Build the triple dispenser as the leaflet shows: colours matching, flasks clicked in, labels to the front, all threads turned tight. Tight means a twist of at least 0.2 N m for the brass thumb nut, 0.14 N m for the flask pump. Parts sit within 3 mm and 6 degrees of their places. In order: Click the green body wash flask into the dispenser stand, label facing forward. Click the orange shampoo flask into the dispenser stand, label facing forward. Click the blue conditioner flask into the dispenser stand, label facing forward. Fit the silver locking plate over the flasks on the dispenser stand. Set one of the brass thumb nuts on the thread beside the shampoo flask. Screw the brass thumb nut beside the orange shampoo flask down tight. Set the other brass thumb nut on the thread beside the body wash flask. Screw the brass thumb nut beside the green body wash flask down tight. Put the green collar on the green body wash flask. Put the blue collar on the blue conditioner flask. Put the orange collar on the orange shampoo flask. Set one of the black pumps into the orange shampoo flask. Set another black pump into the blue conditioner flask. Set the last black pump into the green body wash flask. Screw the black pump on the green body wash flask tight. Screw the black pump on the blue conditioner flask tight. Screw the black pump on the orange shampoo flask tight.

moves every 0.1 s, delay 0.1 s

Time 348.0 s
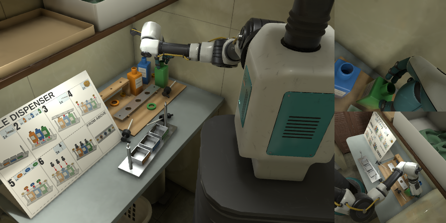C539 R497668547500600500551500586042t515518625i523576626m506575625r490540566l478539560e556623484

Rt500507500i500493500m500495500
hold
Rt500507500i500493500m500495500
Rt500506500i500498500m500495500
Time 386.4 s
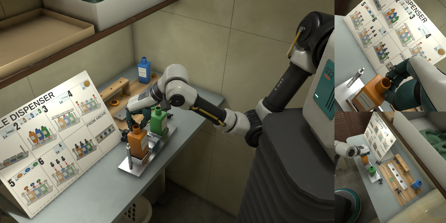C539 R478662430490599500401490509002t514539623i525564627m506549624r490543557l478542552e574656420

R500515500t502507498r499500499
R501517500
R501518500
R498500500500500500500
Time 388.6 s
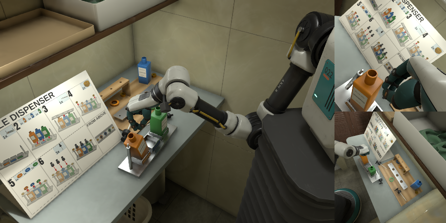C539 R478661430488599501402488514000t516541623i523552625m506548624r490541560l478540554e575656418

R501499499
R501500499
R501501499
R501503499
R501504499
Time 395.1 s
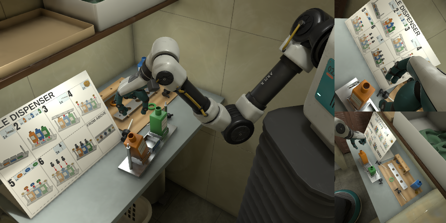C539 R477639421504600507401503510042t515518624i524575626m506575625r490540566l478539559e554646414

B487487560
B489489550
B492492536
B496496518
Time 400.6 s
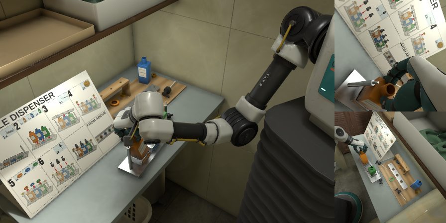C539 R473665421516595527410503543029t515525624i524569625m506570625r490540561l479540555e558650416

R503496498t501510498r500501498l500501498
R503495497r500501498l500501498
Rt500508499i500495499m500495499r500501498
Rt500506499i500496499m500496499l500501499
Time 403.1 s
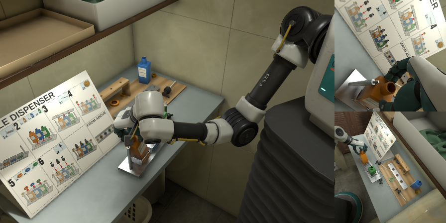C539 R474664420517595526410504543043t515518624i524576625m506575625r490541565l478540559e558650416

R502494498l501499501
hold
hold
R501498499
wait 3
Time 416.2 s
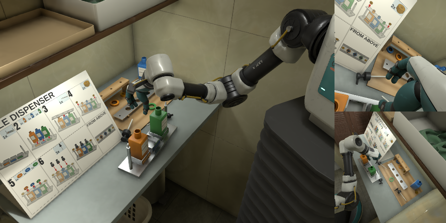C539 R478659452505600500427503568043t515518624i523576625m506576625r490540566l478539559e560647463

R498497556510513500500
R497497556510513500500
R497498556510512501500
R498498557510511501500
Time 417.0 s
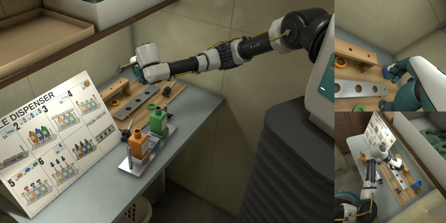C539 R476659504510596525457481588043t515518624i523576625m506576625r490540566l478539559e560626490

R499498558506511504500
R500498557504510504500
R501499556502510504500
R502500554499510505500
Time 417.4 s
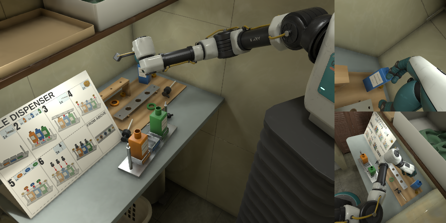C539 R475659529510595531472473592043t515518624i523576625m506576625r490540566l478539559e560618496

R502501550496510506500
R502501539493509506500
R502503526491507505500
R502502515492505504500
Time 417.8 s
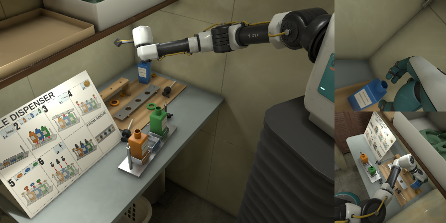C539 R476660550507597524488477596043t515518624i523576625m506576625r490540566l478539559e556614497

R502501508493504503500
R502500504494503502500
R503500503494503501500
R502500502494503502500
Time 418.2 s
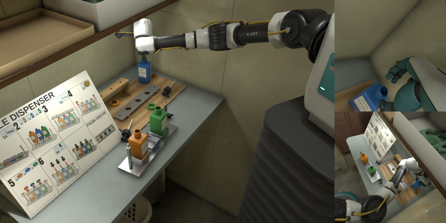C539 R476661555504599513495487599043t515518624i523576625m506576625r490540566l478539559e553612496

R502500500494503502500
R503499500494503502500
R503499500494502502500
hold
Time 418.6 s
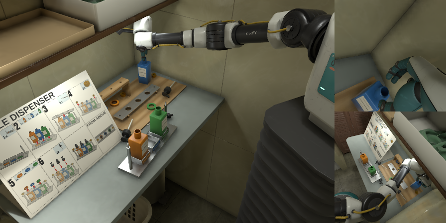C539 R476662556502600505499495600043t515518624i523576625m506576625r490540566l478539559e551611495

R502498498499501501500
hold
R503498498500500500500
R503498498
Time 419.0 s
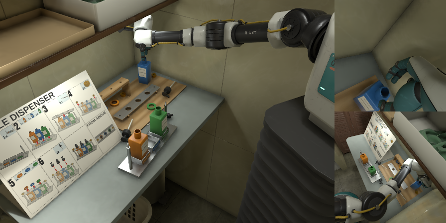C539 R476662556500600500501500600043t515518624i523576625m506576625r490540566l478539559e550611494

hold
R503499497
R504501496
R504504496
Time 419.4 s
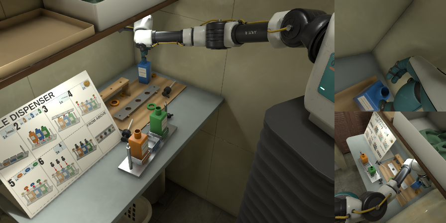C539 R476663556500600500501500600043t515518624i523576625m506576625r490540566l478539559e551611495

R503506497
R502508498
R502508498
R502506498500500500500
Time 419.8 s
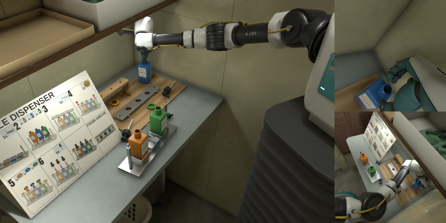C539 R476666555500600500501500600043t515518624i523576625m506576625r490540566l478539559e551612494

R503504498
hold
hold
hold
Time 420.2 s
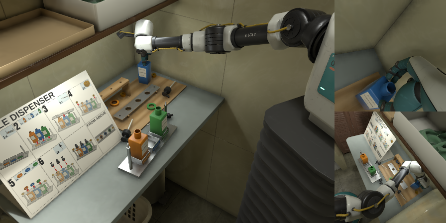C539 R476669555501600500501500600043t515518624i523576625m506576625r490540566l478539559e550614492

hold
hold
R503496497
hold
hold
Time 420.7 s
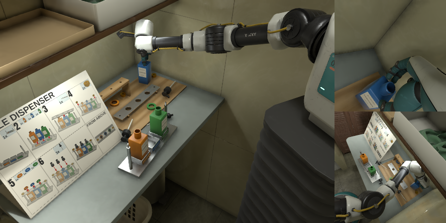C539 R477668555500600500501500600043t515518624i523576625m506576625r490540566l478539559e550614493

hold
Rt500503500i500497500m500496500
Rt500504500i500496500m500495500
Rt500504500i501496500m500495500
Rt500504500i501496500m500495500
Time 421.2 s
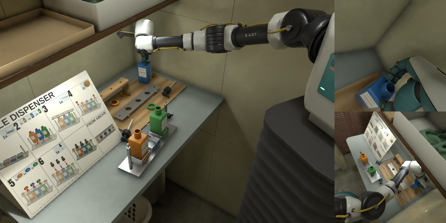C539 R477668555500600500501500600038t515520624i523573625m506572625r490540566l478539559e551613493

Rt500504500i500496500m500495500
Rt500504500i500496500m501495500
Rt500504500i500496500m501495500
Rt500504500i500496500m500495500
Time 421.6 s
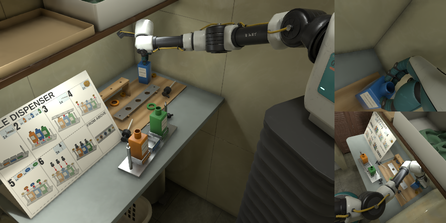C539 R477668555500600500501500600028t515525624i524568625m506566625r490540566l478539559e551613493

Rt500504500i500496500m500494500
Rt499504500i500496500m500494500
Rt499501500i500496500m500494500
Rt500503499i499500500m500498499
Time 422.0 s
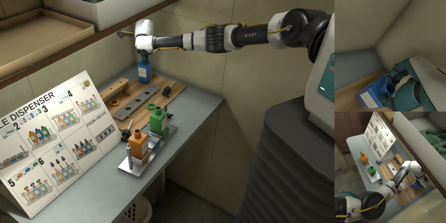C539 R477668555500600500501500600019t515528625i524564625m507560626r490540566l478539559e551613493

Rt501508498i499498499m499498498r500501498l500500499
Rt501514496i499496498m499496497r500500497l501500497
Rm500494497r500500497
Rt501512497i499494499r500500497l501501497
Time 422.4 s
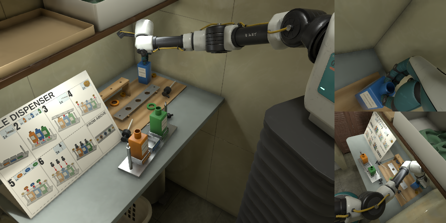C539 R477668555500600500501500600016t515530624i523564625m506559625r490540565l479539558e551613493

R503497498r500500497
Ri499493498r500500497l500500498
Rr500500497l500500498
hold
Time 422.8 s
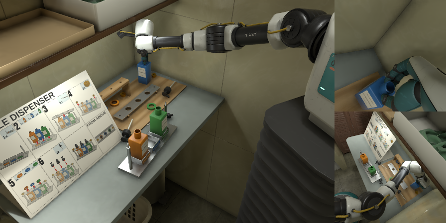C539 R477668555500600500501500600016t516531624i523563625m507559625r491540561l479540555e551613493

R502492498r500501497l500501498
R502487498
R502485497503499500500
R502488494506497500500r499501499l500501499
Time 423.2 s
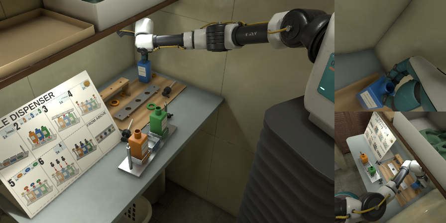C539 R477666555500600500501500600015t516530624i524563625m507558625r491541558l479541552e552612494

R501491484509495501500
R499492472511494502500
R498489458509494502500r500501499l500500499
R497486448505494501500
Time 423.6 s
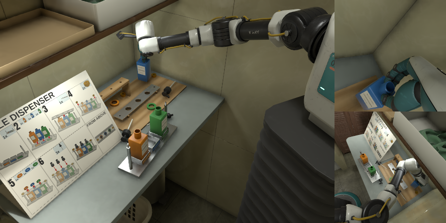C539 R476663550499599512495488599016t516530624i524563625m507558625r490542557l478542551e558609500

R498484443499494499500
R499484442495493496500
R499483443493493495500
R498483444492492496500
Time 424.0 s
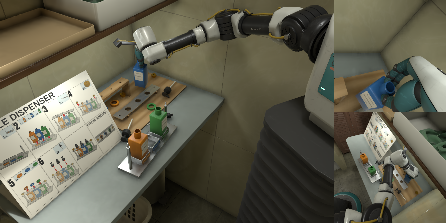C539 R474658527499599514485486598016t516530624i524563625m507558625r490542556l478542551e560604504

R497480444493489497500
R496477445494486498500
R495474446496483499500
R496471447497481499500
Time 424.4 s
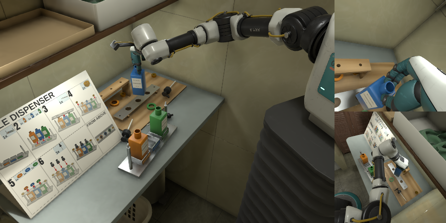C539 R473651504501600505470495595016t516530624i524563625m507558625r490542556l478542551e558606502

R497470448498479500500
R498468449498477500500
R499467450499475500500
R499467450499473500500
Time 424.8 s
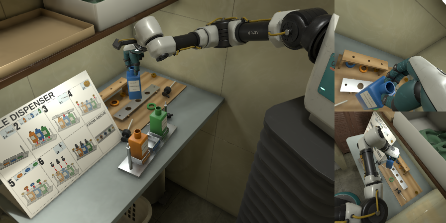C539 R471639483500600503443498582015t516530624i524563625m507558625r490542556l478542551e555611498

R499467452500473502500
R500466452502472505500
R501468456504475508500
R501470459505479511500
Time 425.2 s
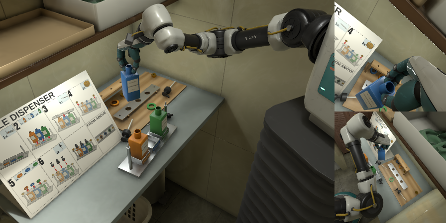C539 R471625463496600503416495554015t516530624i524563625m507558625r490542556l478542551e550618490

R501476467505485511500
R501483477504490510500
R500490487502494507500
hold
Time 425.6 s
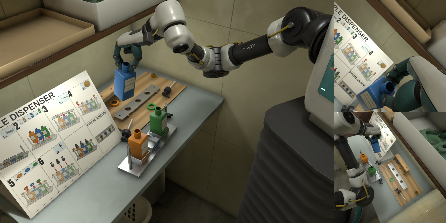C539 R470615450480598508408479532015t516530624i524563625m507558625r490542556l478542551e546629476

hold
R501498498
hold
hold
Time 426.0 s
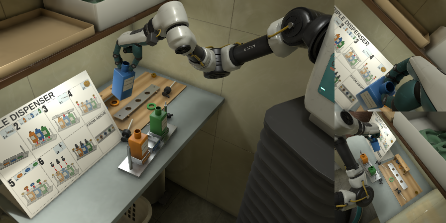C539 R470614449477597508408476530015t516530624i524563625m507558625r490542556l478542551e547629476

hold
hold
R500499499
R499500498
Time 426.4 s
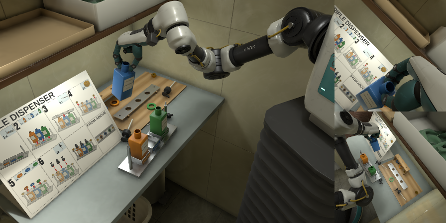C539 R470614449477597507408476530015t516530624i524563625m507558625r490542556l478542551e547629476

hold
hold
R500498498
hold
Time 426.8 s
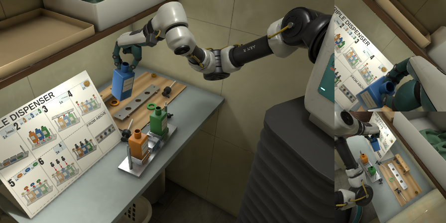C539 R470615449478597507408476530015t516530624i524563625m507558625r490542556l478542551e547630475

Rt500512497m499495499r500501500 B501502498
B503512488
B506527473
B510539460
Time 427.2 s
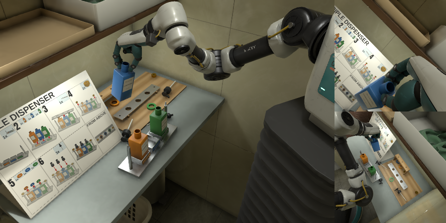C539 R470615450478597507408477532015t515531624i524563625m506558626r490543556l478542551e548630474

B512545455
R500497492501500500500 B511542458
B507530469
B504515484
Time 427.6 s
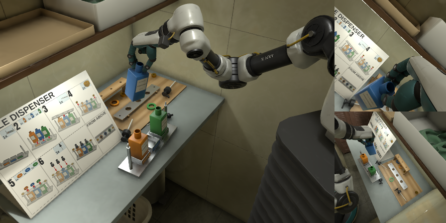C539 R483614446478597511413476542015t515531624i524563625m506558626r490543556l478542551e561631463

hold
R499501509
hold
hold
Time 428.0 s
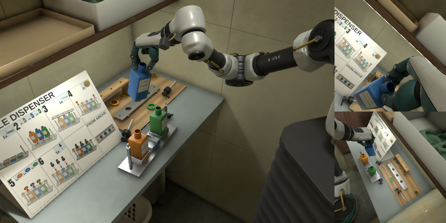C539 R483615448479597511414476545015t515531624i524563625m506558626r490543556l478542551e565629464

hold
hold
hold
hold
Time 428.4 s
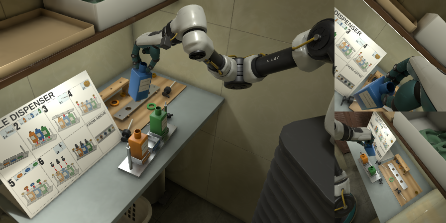C539 R484614448479597511414476545015t515531624i524563625m506558626r490543556l478542551e564630461

hold
hold
R501502497499498496500
R500508495498496491500
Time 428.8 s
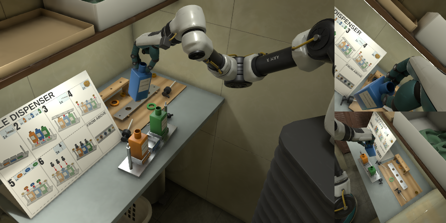C539 R484615449479597511414477545015t515531624i524563625m506558626r490543556l478542551e564630462

R499520496497491486500
R497532495496486485500
R495545496498482490500
R494553494500480497500
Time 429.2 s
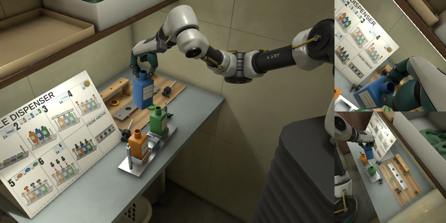C539 R484624447495600506406494534015t515531624i524563625m506558626r490543556l478542551e565626466

R499556493502481502500
R505552491502485504500
R510543491500491501500
R511533491498496498500
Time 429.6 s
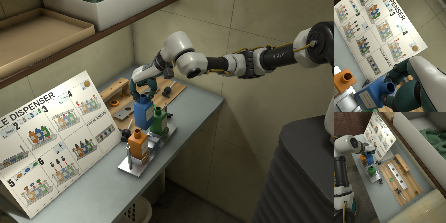C539 R483646446495600506401495509015t515531624i524563625m506558626r490543556l478542551e578628472

R507523494498499497500
R503516497
R501509499
hold
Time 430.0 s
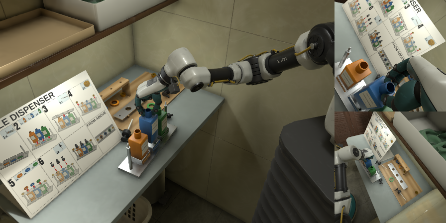C539 R486658443498600504400498506015t515531624i524563625m506558626r490543556l478542551e583633470

hold
hold
R500498498500499500500
R499499498
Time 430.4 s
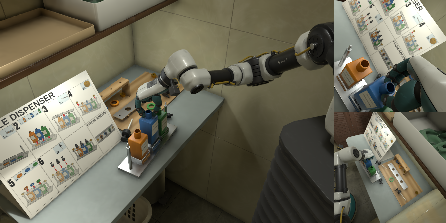C539 R486659443498600504400498506015t515531624i524563625m506558626r490543556l478542551e584633470

R499499498500499500500
R499500498499499500500
hold
R500501499500499500500
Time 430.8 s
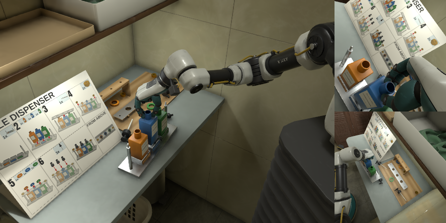C539 R486659443498600503400498504015t515531624i524563625m506558626r490543556l478542551e584633470

R500501499
R500501498
R500501498
R500502499
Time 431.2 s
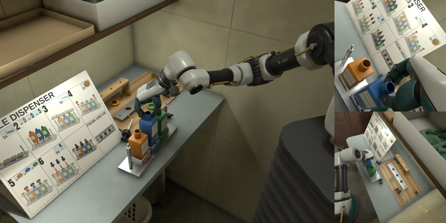C539 R486660443498600503400498503015t515531624i524563625m506558626r490543556l478542551e584633470

R500503499
R500504499
R500504498
R501504498m500495497
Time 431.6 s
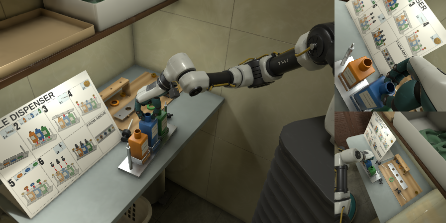C539 R486662443498600503400498503015t515531624i524563625m506558626r490543556l478542551e584634469

R501504499
R500504499
R500504499
R500504499
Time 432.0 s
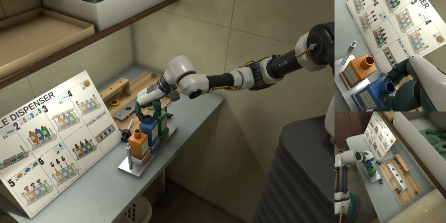C539 R486664443498600503400498503015t515531624i524563625m506558625r490543556l478542551e585636468

R500504499
R500504498
R500504498
R500504499
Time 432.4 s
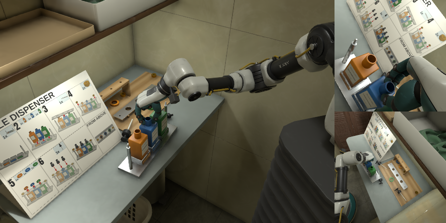C539 R486667443498600503400498503015t515531624i524563625m506558625r490543556l478542551e586638466

R501505499
R501507499
R500509499
R500511500
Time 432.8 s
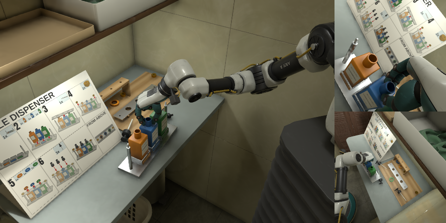C539 R486667443497600503400497503015t515531624i523563625m506558625r490543556l478542551e586638465

R500513500
R500515499
R500516499
R498500499
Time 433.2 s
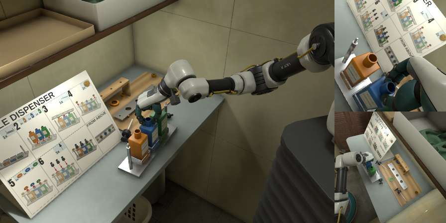C539 R486667443497600503400497503015t514531624i523563625m506558625r490543556l478542551e586639465

hold
hold
R501500498i500497499
hold
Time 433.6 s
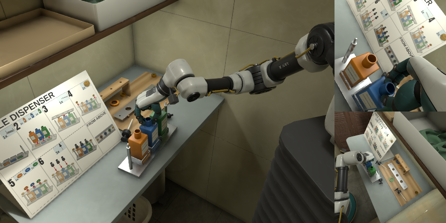C539 R486667443498600503400498503015t514529624i523562625m506557625r490543556l478542551e585638465

hold
R500499498
hold
R499499498
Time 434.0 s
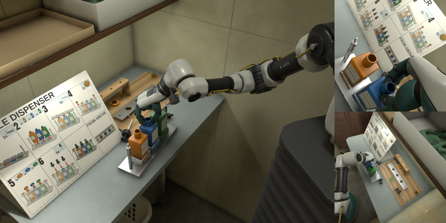C539 R486667443498600503400498503015t514530624i524563625m506558625r490543556l478542551e586638466

hold
Rt501509498m500497499
R500500498t500503500i500499500m500499500
Rt500499500i500501500m500501500
Rt500497500i500504500m500503500
Rt500495500i500506500m500507500
Rt501481499i500518500m500521499r500500503l500499501
